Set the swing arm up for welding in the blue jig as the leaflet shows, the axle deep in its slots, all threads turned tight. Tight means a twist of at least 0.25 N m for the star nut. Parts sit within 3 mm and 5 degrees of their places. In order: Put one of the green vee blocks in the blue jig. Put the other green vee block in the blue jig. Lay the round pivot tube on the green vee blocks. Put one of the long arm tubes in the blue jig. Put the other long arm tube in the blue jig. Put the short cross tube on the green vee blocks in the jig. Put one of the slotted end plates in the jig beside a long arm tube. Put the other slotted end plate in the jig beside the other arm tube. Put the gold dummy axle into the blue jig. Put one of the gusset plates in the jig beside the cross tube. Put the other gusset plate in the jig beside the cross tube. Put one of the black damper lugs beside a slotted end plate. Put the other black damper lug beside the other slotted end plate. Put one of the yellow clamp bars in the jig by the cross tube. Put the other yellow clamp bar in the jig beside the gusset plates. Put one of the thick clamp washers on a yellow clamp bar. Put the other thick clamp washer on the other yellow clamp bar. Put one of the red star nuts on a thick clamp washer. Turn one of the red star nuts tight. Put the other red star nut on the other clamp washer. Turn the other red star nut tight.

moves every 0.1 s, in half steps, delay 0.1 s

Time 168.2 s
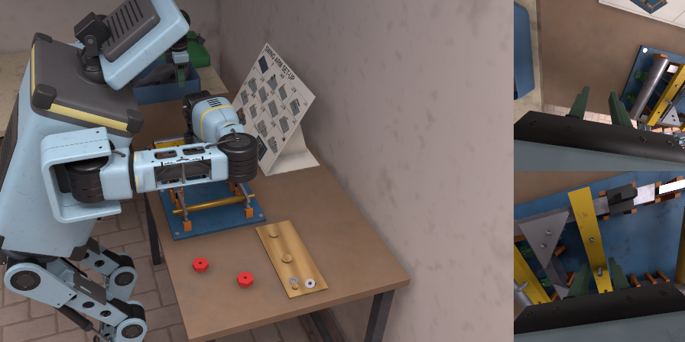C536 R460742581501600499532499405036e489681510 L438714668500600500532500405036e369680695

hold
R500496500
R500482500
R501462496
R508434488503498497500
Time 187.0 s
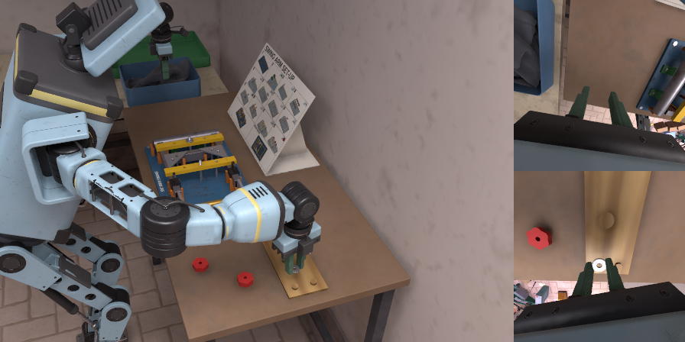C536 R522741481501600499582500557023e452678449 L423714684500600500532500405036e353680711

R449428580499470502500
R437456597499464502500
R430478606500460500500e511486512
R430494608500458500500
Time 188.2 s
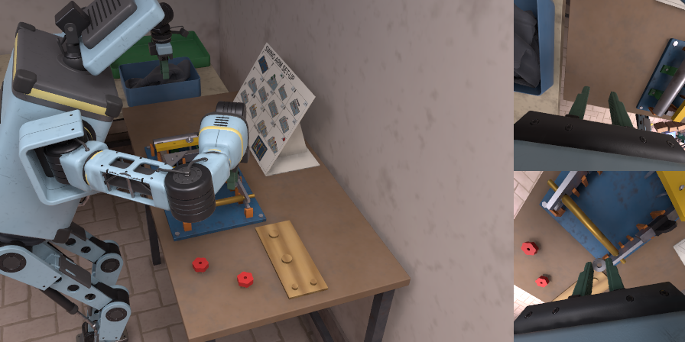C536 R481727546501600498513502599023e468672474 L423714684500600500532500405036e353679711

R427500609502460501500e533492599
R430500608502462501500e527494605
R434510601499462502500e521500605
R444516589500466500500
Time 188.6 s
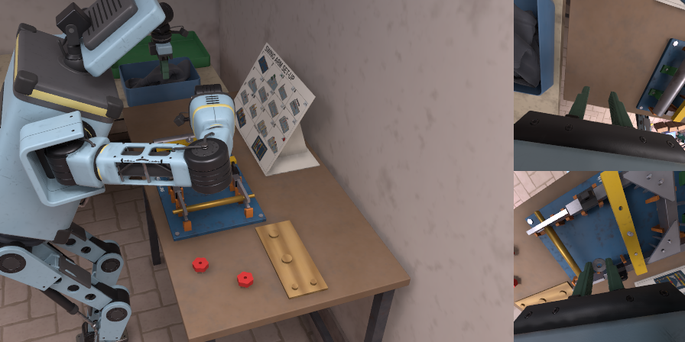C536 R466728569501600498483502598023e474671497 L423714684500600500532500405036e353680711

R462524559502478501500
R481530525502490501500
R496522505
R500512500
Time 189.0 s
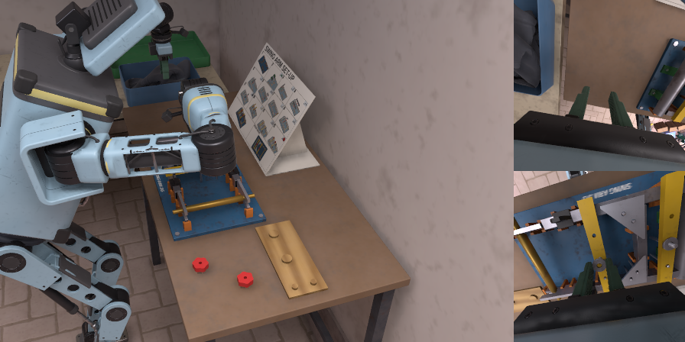C536 R459733580501600498469502595023e475673506 L423714684500600500532500405036e353679711

hold
R500502500
hold
hold
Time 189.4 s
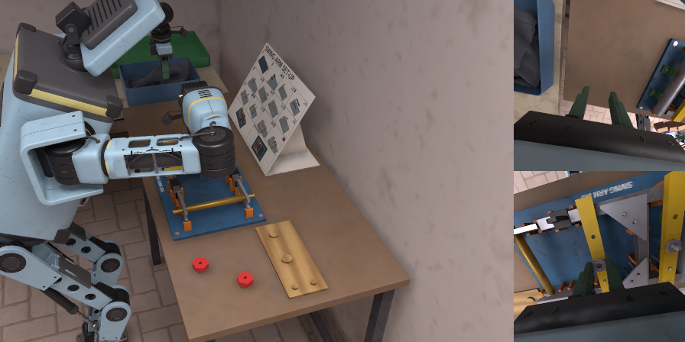C536 R459734580501600499469502595023e475674506 L423714684500600500532500405036e353679711

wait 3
R504500501498500499500
R506502502
R504506501
R500508500
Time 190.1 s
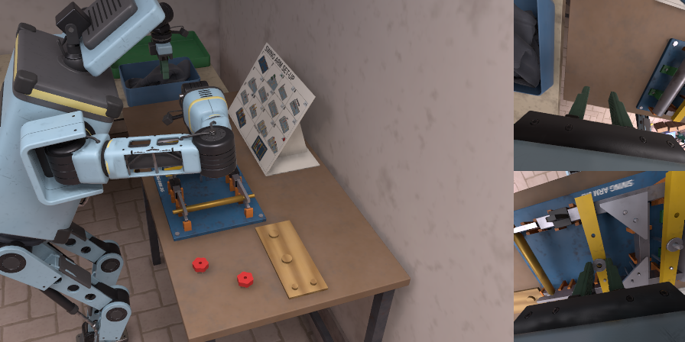C536 R460734580501600498469502595023e475674506 L423714684500600500532500405036e353679711

R500510500
R500512500
R500512500
R500510500
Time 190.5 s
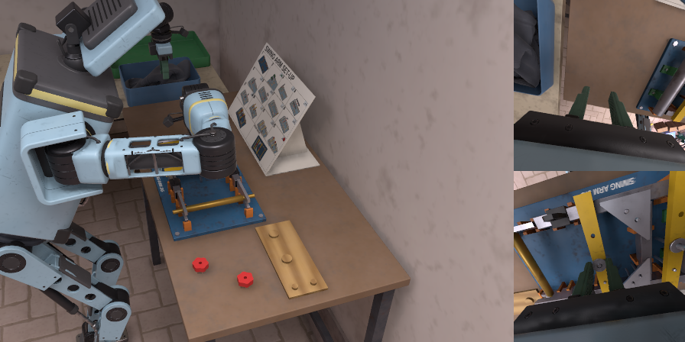C536 R460736580501600498469502595023e476675506 L423714684500600500532500405036e353679711

R500510500
R500510500
hold
R500502500
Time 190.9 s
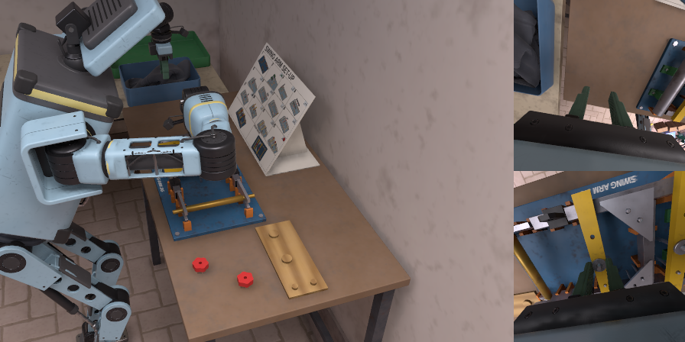C536 R460738580501600498469502595023e476676506 L423714684500600500532500405036e353679711

R500500500
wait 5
R502500501500500500513
hold
R500500500
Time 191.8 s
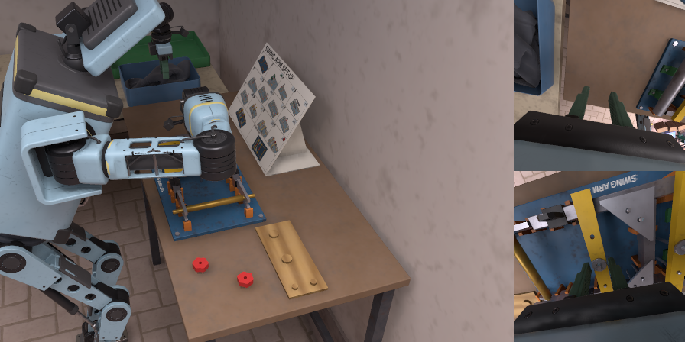C536 R460738580501600498469502595036e476676506 L423714684500600500532500405036e353679711

hold
R500494500
R500480500
R501464490
R502450461500502500500
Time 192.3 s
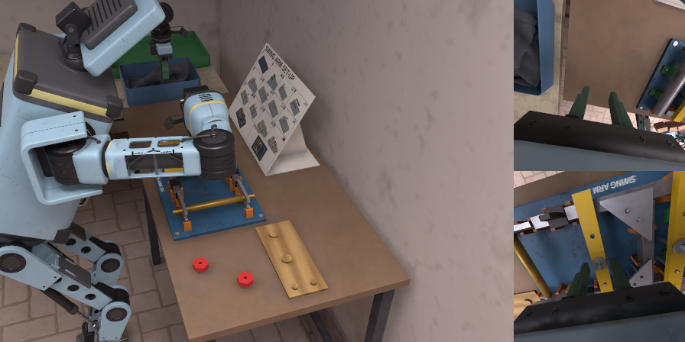C536 R460735580501600498469502595036e475674505 L423714684500600500532500405036e353679711

R505448426500508500516
R507464393500512500500
R509484375500512500500e471490369
R511494367499514502500
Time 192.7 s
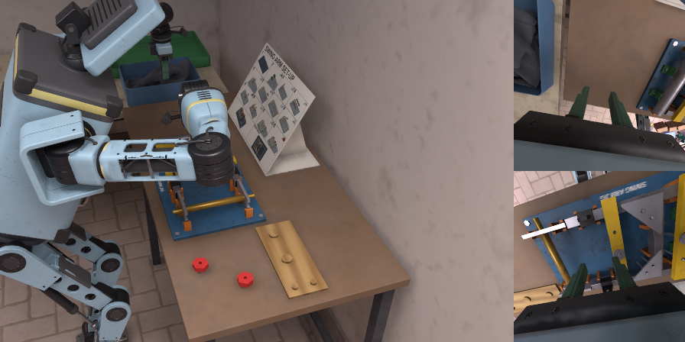C536 R461727563501600498475502597052e472671483 L423714684500600500532500405036e353679711

R509498366499514502500
R509500366500514500500
R509500366500514500500
R510500365497514501500
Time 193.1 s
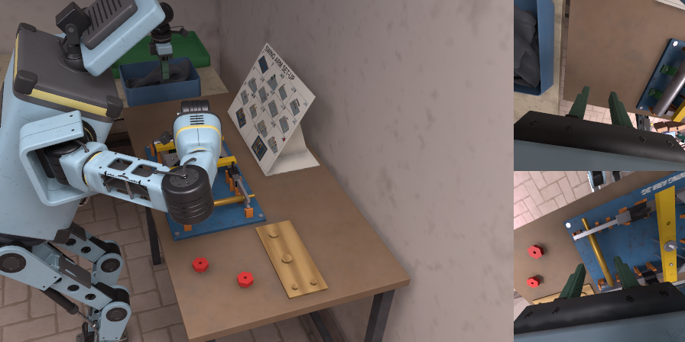C536 R463726534501600499485501599052e456674454 L423714684500600500532500405036e353679711

R509504366497514501500
R511512369500514500500
R510530377500512500500
R508558397497510501500
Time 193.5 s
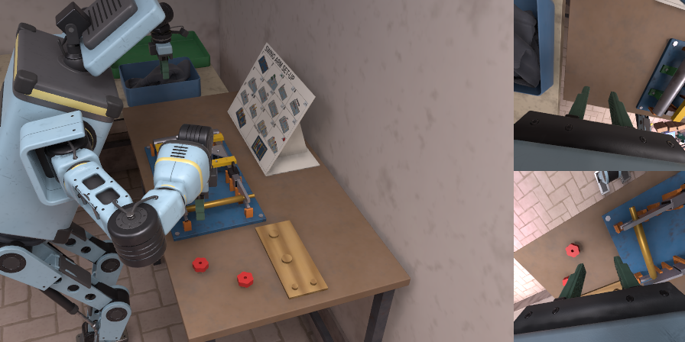C536 R465728506500600500495500600052e431679433 L423714684500600500532500405036e353679711

R505572426497508501500
R506564462
R502544486
R501524498
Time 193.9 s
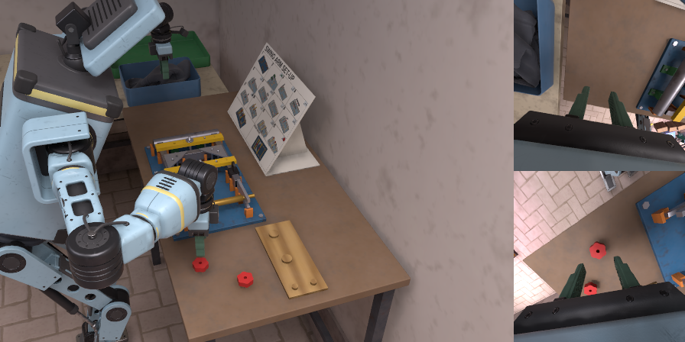C536 R466741493499600499499501600052e423681429 L423714684500600500532500405036e353679711

R500510500
hold
hold
hold
R497516501500502500500
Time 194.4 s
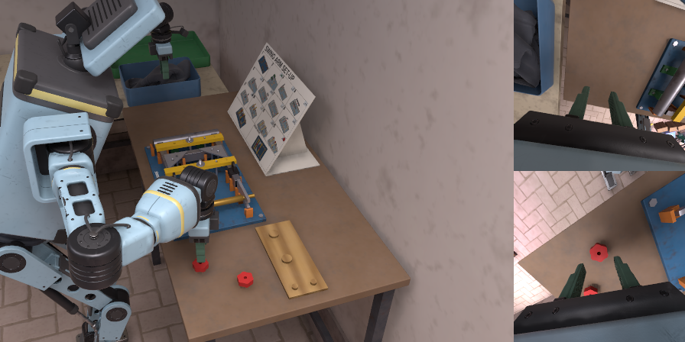C536 R466743492499600499499501600052e423681429 L423714684500600500532500405036e353679711

R494532500500504500500
R492548499502504501500
R494556500
R496548499
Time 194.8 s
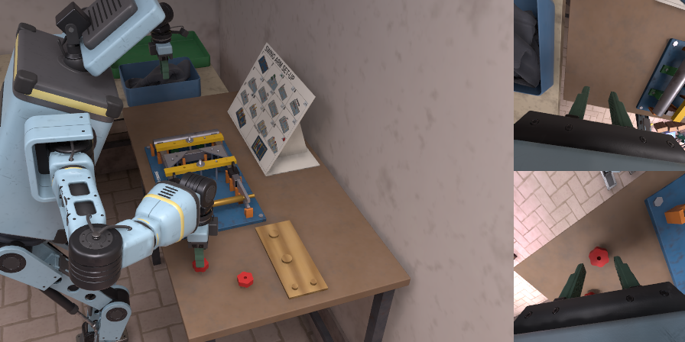C536 R464751492499600500502500600052e423682430 L423714684500600500532500405036e353679711

R498532499
R500514500
hold
hold
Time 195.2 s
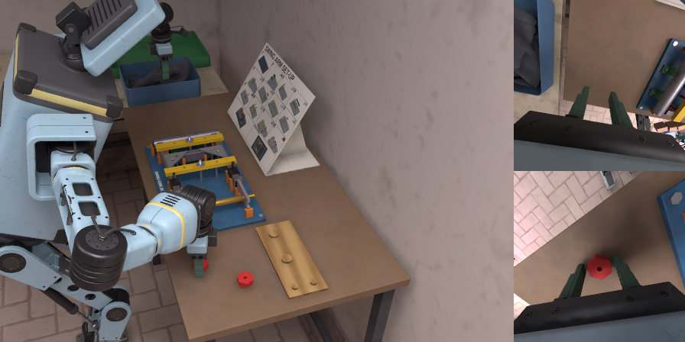C536 R464757492499600500502500600052e424682430 L423714684500600500532500405036e353679711

R500500500500500500460
R500500500500500500460
R500500500500500500460
R500500500500500500490
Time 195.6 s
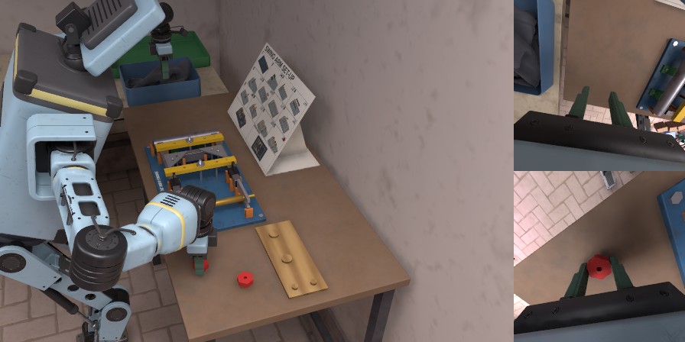C536 R464757492499600500502500600040e424682430 L423714684500600500532500405036e353679711

R500500500500500500490
R500500500500500500490
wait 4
R500484500
R499464502
R498432506
R498408512500496500500
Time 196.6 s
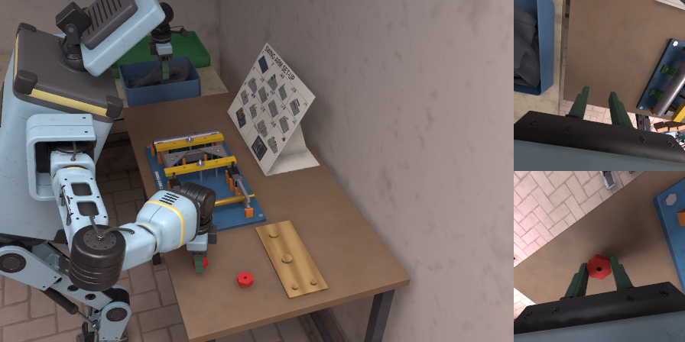C536 R464749493499600500502500600040e422681429 L423714684500600500532500405036e353679711

R495394534500488500500
R491396562500478500500
R486422594498468499500
R484450617500460500500e616484571
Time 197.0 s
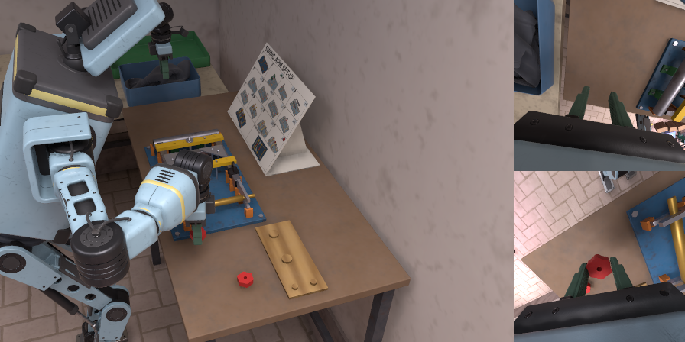C536 R463730502500600500490500600040e433679434 L423714684500600500532500405036e353679711

R484476629499454502500
R483492631500454500500
R480500634502454501500
R480500634502454501500e594492631
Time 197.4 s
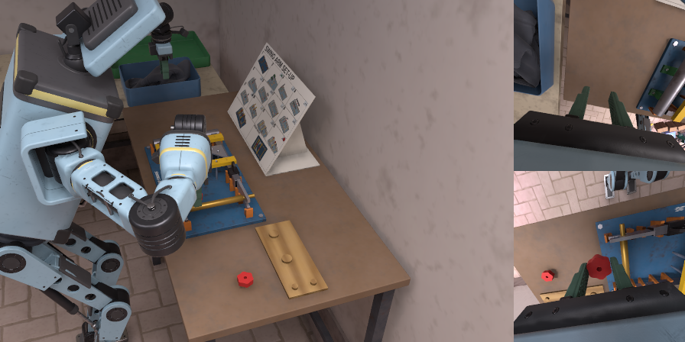C536 R459725533500600499455501589040e459677457 L423714684500600500532500405036e353680711

R481500632502454501500e578490636
R482500633502454501500e562492640
R482502635502454501500
R482502633501454498500
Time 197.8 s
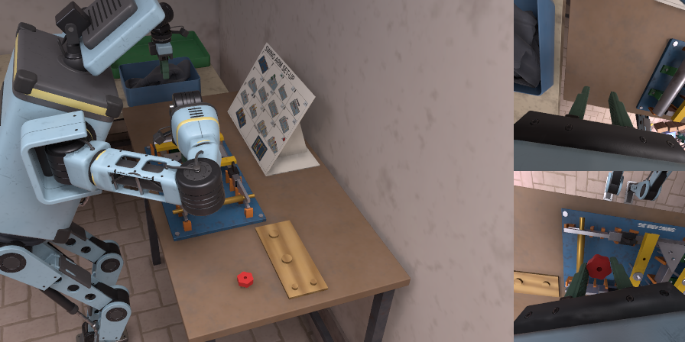C536 R455725562500600499427501568040e473675487 L423714684500600500532500405036e353679711

R481502632501454498500
R481500632502454501500
R482502633502454501500e493496632
R483504631503454499500e482494627
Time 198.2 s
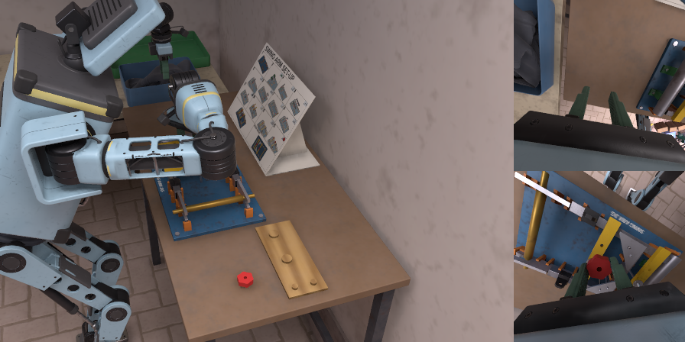C536 R452725587500600499410501544040e475676518 L423714684500600500532500405036e353679711

R485508623503456499500
R488514610503462499500
R491526573503476499500
R497530535501488498500
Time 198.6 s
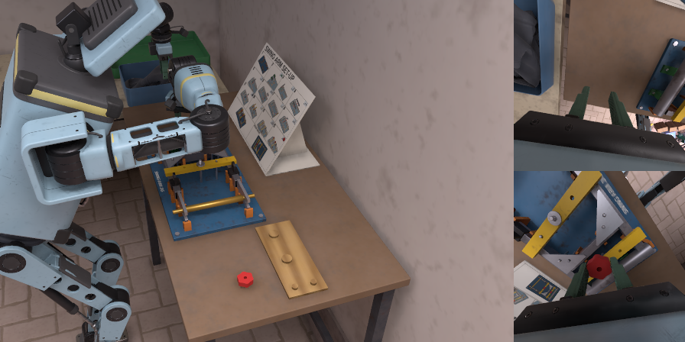C536 R448728611501600499401501515040e469677539 L423714684500600500532500405036e353680711

R503522509
R502512501
hold
hold
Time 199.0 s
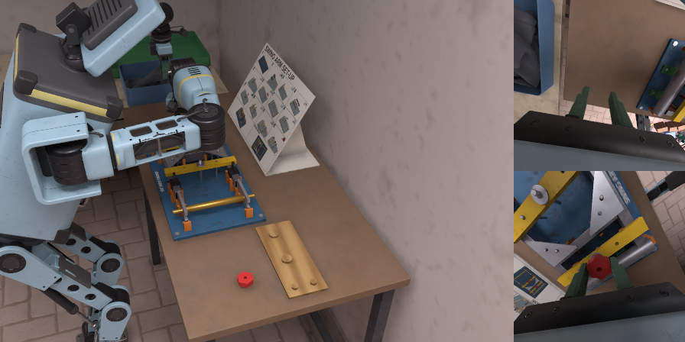C536 R448732614501600499401502512040e469679540 L423714684500600500532500405036e353680711

R502500501
hold
hold
hold
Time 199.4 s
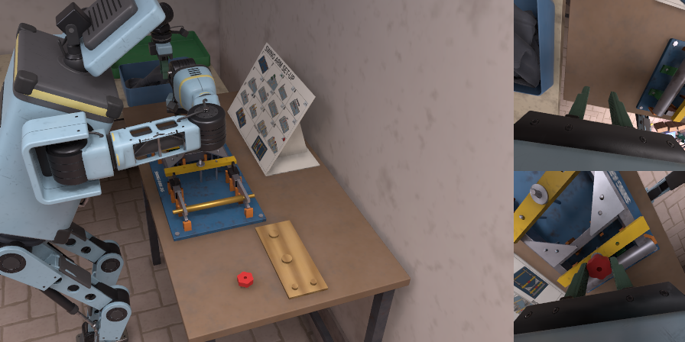C536 R448732614502600499401502512040e469679540 L423714684500600500532500405036e353680711

hold
R504500499
R507500498501500503500
R507500498
R504502499
R502506501
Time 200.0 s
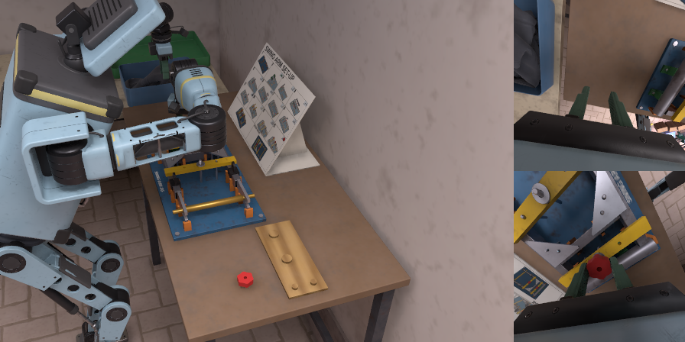C536 R450732613500600500401500512040e469679539 L423714684500600500532500405036e353680711

R500508500
R500510500
R502512501
R502510501
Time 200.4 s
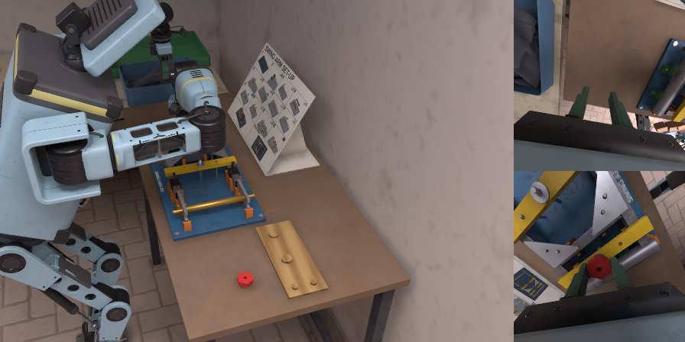C536 R450734613500600500401500512040e469680539 L423714684500600500532500405036e353680711

R502506501
R500500500
R502500501
hold
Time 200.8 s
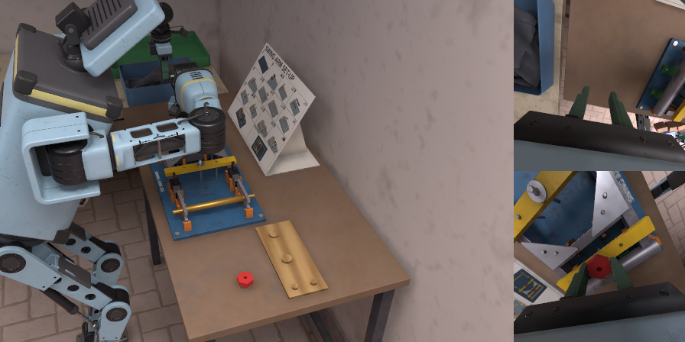C536 R449735613500600500401501512040e469680539 L423714684500600500532500405036e353680711

hold
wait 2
R502500501500506500500
R502500501500544500500
R502500501500584500500
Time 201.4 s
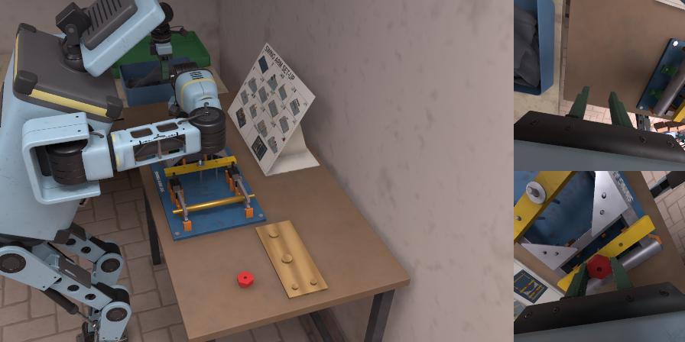C536 R449735613500600500403501525040e469680539 L423714684500600500532500405036e353680711

R503500499500602500500
R503500499500606500500
R503500499499606502500
R503500499499606502500
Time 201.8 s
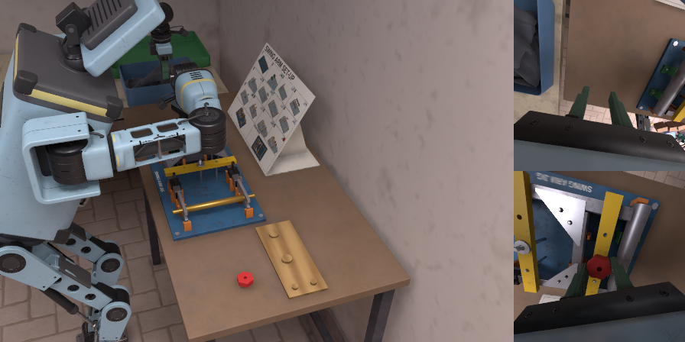C536 R450735613501600500455501589040e469681539 L422714684500600500532500405036e353680711

R503500499499608502500
R503500499499608502500
R503500499499608502500
R503500499498608499500
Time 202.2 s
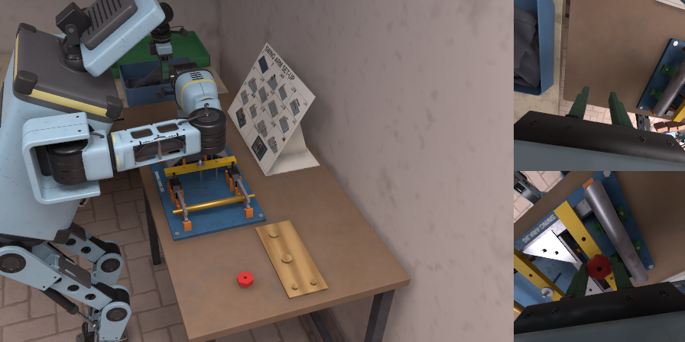C536 R450735613500600500522500598040e469681539 L423714684500600500532500405036e353680711

R503500499498606499500
R503500499499606502500
R503500499499608502500
R503500499497608501500
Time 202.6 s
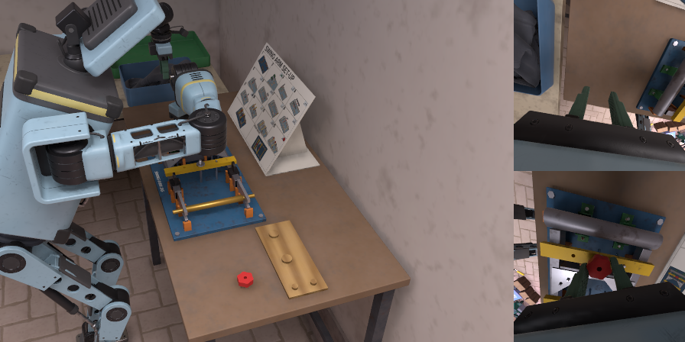C536 R450735613501600500585499553040e470681539 L422714684500600500532500405036e353680711

R503500499497606501500
R502500501499608502500
R502500501499608502500
R502500501499606502500
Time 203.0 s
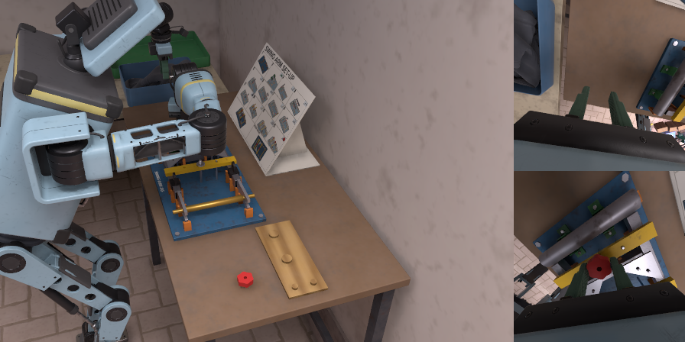C536 R449735613502600500598498478040e469682539 L422714684500600500532500405036e353680711

R502500501499606502500
R502500501499608502500
R502500501499608502500
R502500501501606503500e501496498
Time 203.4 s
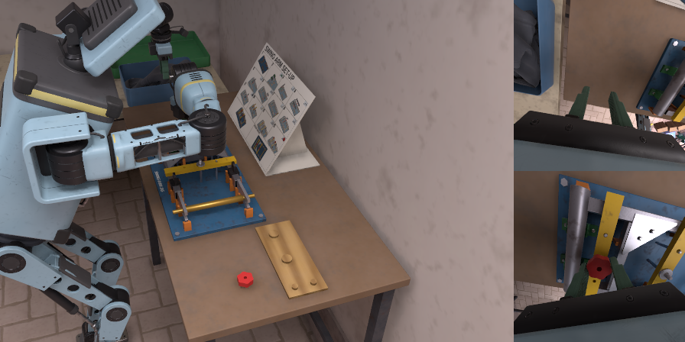C536 R449735613501600499545499411040e469682539 L422714684500600500532500405036e353680711

R502500501501606503500
R502500501501608503500
R502500501500608500500
R502500501500608500500
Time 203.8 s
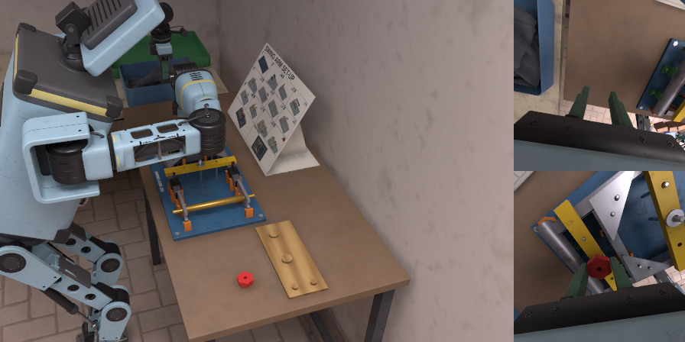C536 R449735613501600499469499405040e469682539 L423714684500600500532500405036e353679711

R504500501500606500500
R504500501500598500510
R502500501500562500507
R500500500500524500500
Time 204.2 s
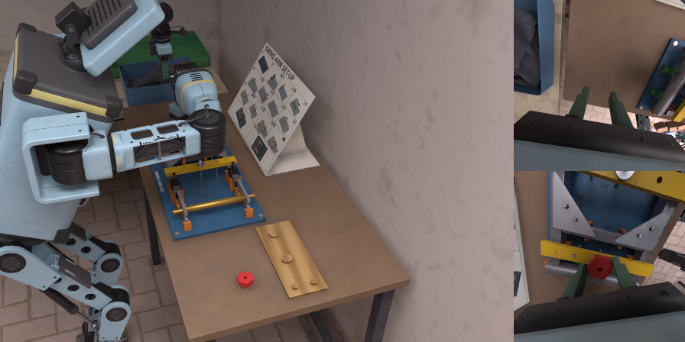C536 R450735613501600499423500436047e469682539 L423714684500600500532500405036e353679711

hold
hold
hold
hold
R500500500500454500500
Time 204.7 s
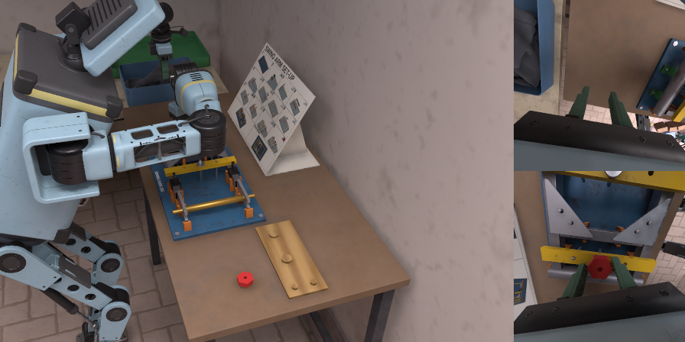C536 R450735613501600500422501437047e469682539 L423714684500600500532500405036e353679711

R500500500500408500500
R500500500500388500500
R500500500500388500500
R500500500500388500500
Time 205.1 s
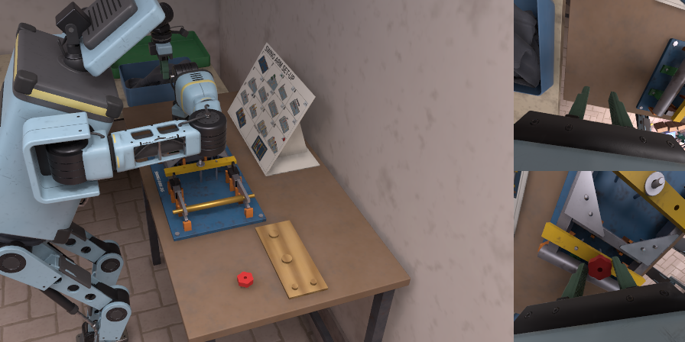C536 R450735613501600499486499401047e469682539 L423714684500600500532500405036e353679711

R501500498500388500500
R501500498502388501500
R500500500503388499500
R500500500503388499500
